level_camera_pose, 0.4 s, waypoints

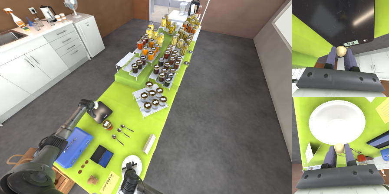R -104 819 -6, -13 91 40, -96 -1 -29, 26. L -475 803 454, -9 91 41, -98 0 -21, 26. Base. Head 27 55. Camera 901, 0 82 57, 100 0 0
R474705248487591540404499471026 L381701363491591541402500479026 B500500500 E500500

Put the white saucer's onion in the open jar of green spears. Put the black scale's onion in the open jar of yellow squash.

R482678257491590542402500480024 L395663368494591542401500485024 E499501
